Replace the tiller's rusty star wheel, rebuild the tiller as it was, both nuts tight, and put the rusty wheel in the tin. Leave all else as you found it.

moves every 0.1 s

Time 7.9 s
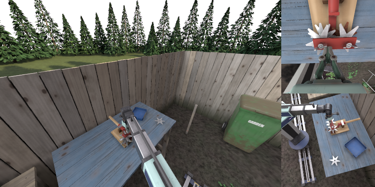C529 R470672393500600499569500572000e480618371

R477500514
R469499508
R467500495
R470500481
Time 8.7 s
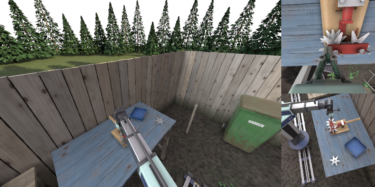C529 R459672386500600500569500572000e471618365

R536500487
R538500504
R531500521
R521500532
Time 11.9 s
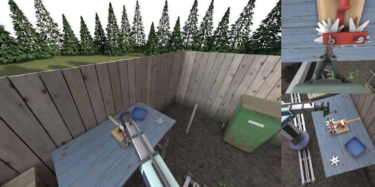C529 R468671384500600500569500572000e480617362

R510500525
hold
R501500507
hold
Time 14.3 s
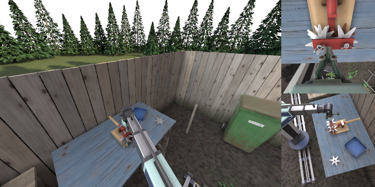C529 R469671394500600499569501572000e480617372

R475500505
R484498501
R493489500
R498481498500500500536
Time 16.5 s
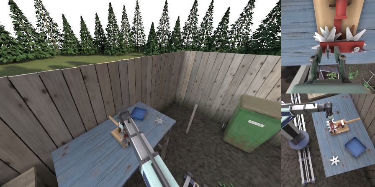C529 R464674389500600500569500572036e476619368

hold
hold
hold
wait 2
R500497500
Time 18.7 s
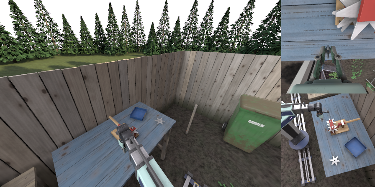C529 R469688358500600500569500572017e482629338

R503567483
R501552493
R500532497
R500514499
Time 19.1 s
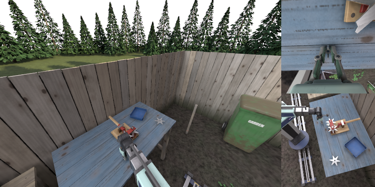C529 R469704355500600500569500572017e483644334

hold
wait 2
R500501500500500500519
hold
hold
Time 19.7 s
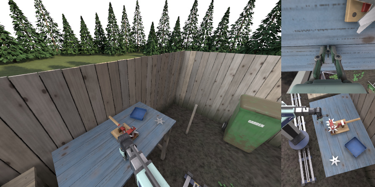C529 R469704355500600500569500572018e483645334

hold
hold
hold
R500496500
R500477500
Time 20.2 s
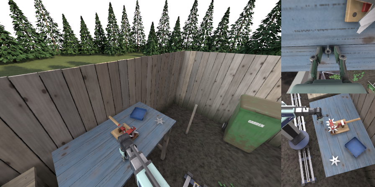C529 R469705355500600500569500572036e483645334

R500455500
R500437500
R501430502500500500464
R504431511
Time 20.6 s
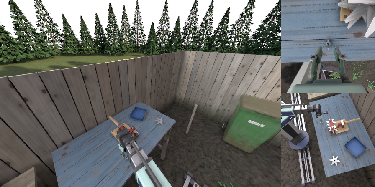C529 R469689355500600500569500572036e483632334

R508436523
R514451540
R518467554500500500500
R522480565
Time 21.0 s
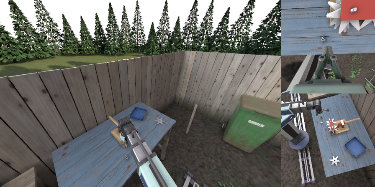C529 R472672364500600500569500572000e485618343

R523487570
R524490571
R524492571
R524497570
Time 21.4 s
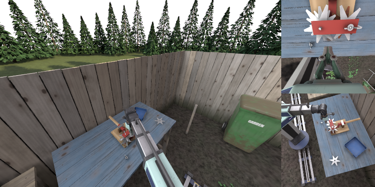C529 R479668386500600499569501572000e490614363

R522502565
R516511547
R509516528
R504515517
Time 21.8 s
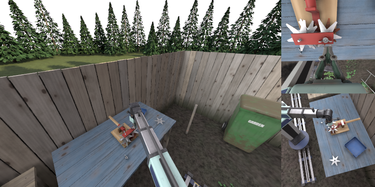C529 R485670402500600499569501572000e494616379

R501509515
R498504517
R494501517
R490500516
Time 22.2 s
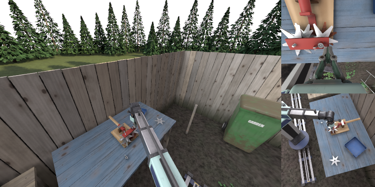C529 R485673407500600499569500572000e493618384

R484500516
R476500513
R469499506
R467500494
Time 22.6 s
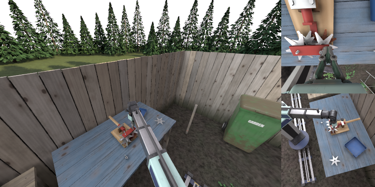C529 R479673411500600500569500572000e488618388

R471500480
R483500468
R497499462
R515499465
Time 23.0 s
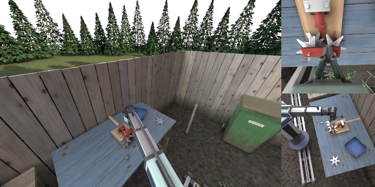C529 R472673404500600500569500572000e482618381

R528499474
R536500489
R538500505
R530500522
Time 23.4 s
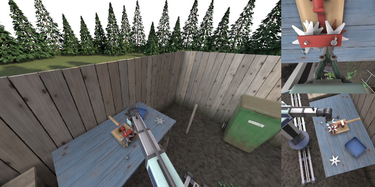C529 R481672398500600500569500572000e491618375

R520500533
R503500538
R487500536
R472500525
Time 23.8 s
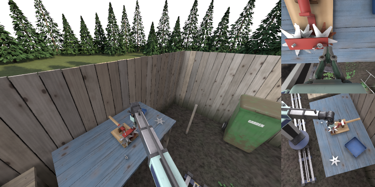C529 R485672408500600499569500572000e493618385

R464500513
R463500495
R468499479
R480499468
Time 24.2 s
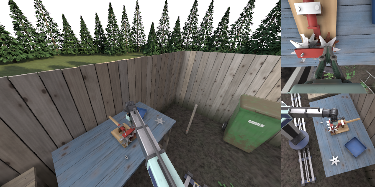C529 R474672410500600500569500572000e484617387

R494499462
R513499465
R527500472
R534500489
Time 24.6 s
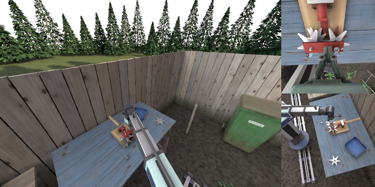C529 R475672399500600500569500572000e485617376

R534500504
R524500511
hold
R507500504
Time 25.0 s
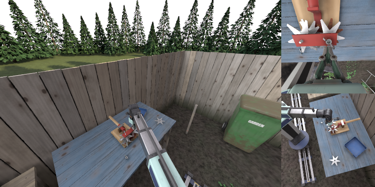C529 R484672400500600500569500572000e492617377

hold
hold
R506500512
R509500523
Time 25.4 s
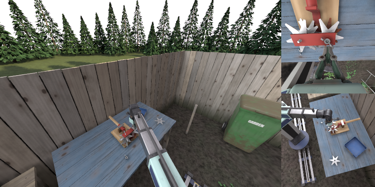C529 R484672401500600500569500572000e493617378

R502500532
R489500533
R474500525
R464500515
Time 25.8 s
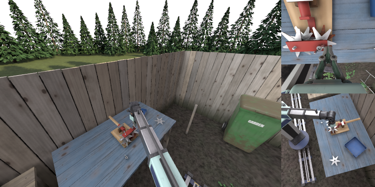C529 R483672410500600500569500572000e491617387

R462500497
R467499481
R479499469
R493499462
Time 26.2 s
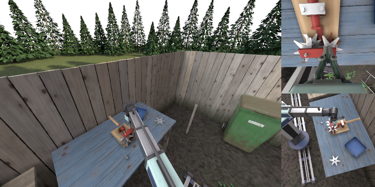C529 R473672408500600500569500572000e482617385

R511499464
R525500471
R535500485
R539500501
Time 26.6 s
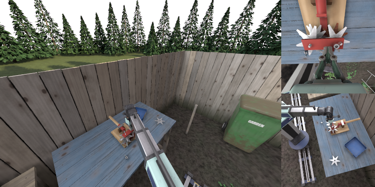C529 R478672398500600500569500572000e487617375

R533500518
R523500530
R507500537
R491500537
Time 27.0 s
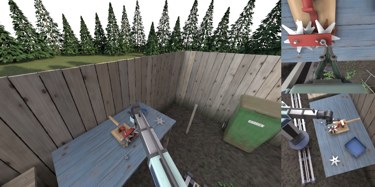C529 R486672405500600500569500572000e494617381

R475500529
R465499517
R462499500
R466499483
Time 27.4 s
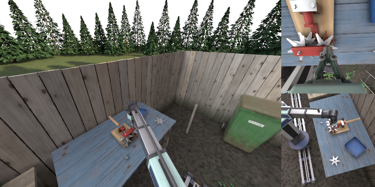C529 R478672412500600500569500572000e487617388

R478499470
R491500462
R509500463
R524500469
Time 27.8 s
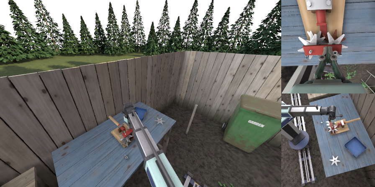C529 R473671402500600500569500572000e483617379

R534500483
R538500498
R533500517
R525500530
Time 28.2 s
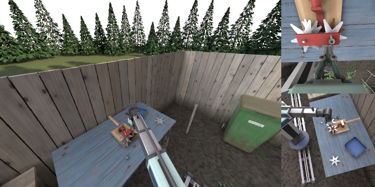C529 R483671399500600500569500572000e492617376

R510500537
R494500537
R477500527
R469499515
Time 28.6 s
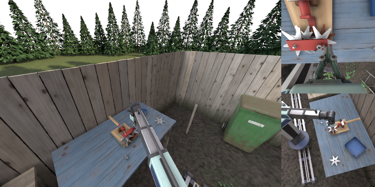C529 R484671410500600500569500572000e492617386

R474499505
R484498500
R494490500
R499482498500500500536
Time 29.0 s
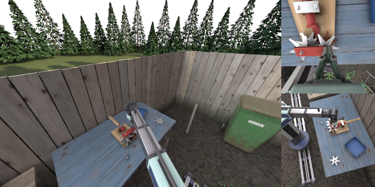C529 R477671411500600500569500572000e486616388

R503483488
R506491478
R507498478
hold
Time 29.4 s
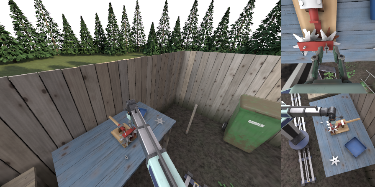C529 R479667406500600500569500572037e488613383

hold
hold
hold
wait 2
R500513500500498500500
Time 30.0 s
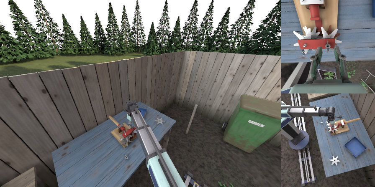C529 R479667405500600500569500572036e488613382

R499524500500496500500
R499526500
R499519500
hold
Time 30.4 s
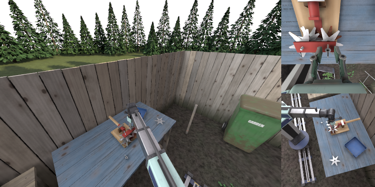C529 R479673405500600500567500574036e488618382

hold
hold
R500500500500500500464
hold
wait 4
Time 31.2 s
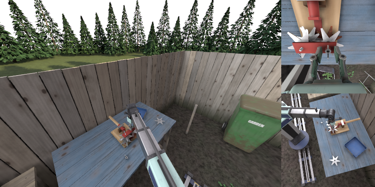C529 R479674405500600500567500575036e488619382

hold
hold
hold
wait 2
R500497500
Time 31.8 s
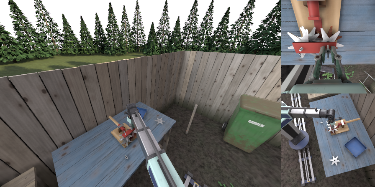C529 R479674405500600500567500575017e488619382

R500495500
R500495500
hold
hold
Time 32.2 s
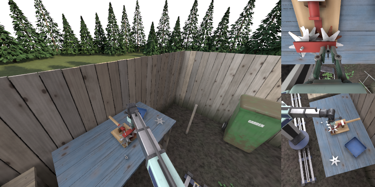C529 R479673405500600500567500575017e488618382

hold
R502480498
R506464495
R518467483
